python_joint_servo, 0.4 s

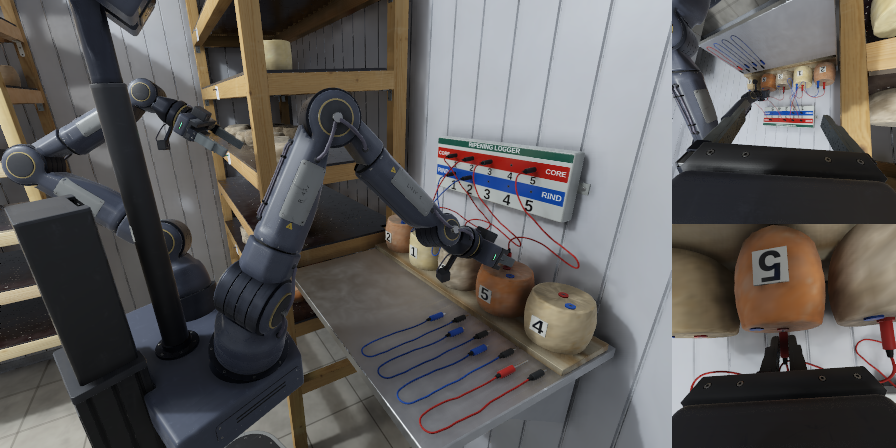R joints -17 30 -54 108 -20 -20 23, 562 -470 1024, 78 -39 -49, 44 90 -1, 12. L joints -31 -39 8 114 4 64 -17, 229 104 1292, 52 -63 -57, 77 64 0, 110. Torso joints 520. Base. Camera -213 -681 1404, 67 65 -36, 68 -73 -5
right.servo_j([-0.301, 0.524, -0.950, 1.890, -0.351, -0.346, 0.396])
right.gripper.move(0.012)
left.servo_j([-0.541, -0.679, 0.147, 1.983, 0.070, 1.118, -0.300])
left.gripper.move(0.110)
torso.move(0.520)
base.move(0.000, 0.000, 0.000)

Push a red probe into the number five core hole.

right.servo_j([-0.295, 0.525, -0.940, 1.886, -0.354, -0.329, 0.397])
right.gripper.move(0.000)
left.servo_j([-0.541, -0.677, 0.148, 1.980, 0.070, 1.120, -0.299])
